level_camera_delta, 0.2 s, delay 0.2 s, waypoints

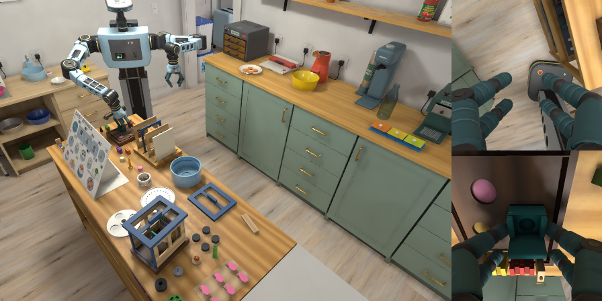R -607 1037 1492, 12 98 13, -73 -1 69, 37, tips 19 -26 131, 19 27 132, -19 38 131, -19 -38 131. L -291 821 1655, 0 100 0, -95 0 -32, 33, tips 19 25 131, 19 -25 131, -19 -26 131, -19 26 131. Base. Camera 1100, 2 63 77, 100 -4 0

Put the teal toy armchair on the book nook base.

R497503497507500494485t500508498i500487497m500501500r500499500 L500500500501498500501t500500500i500500500m500500500r500500500 B500501500
